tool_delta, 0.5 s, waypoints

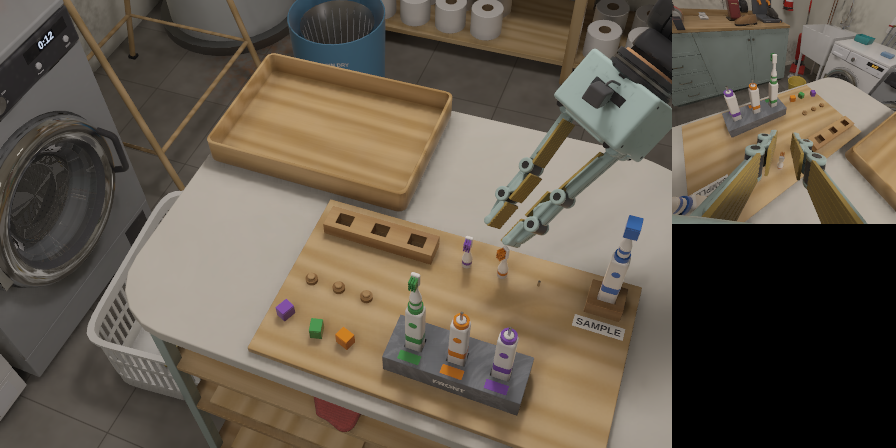R 177 817 643, -63 70 -34, -47 0 88, 28. Camera 1839, -6 78 62, 100 8 0

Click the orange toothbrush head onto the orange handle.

R461500531498499503500
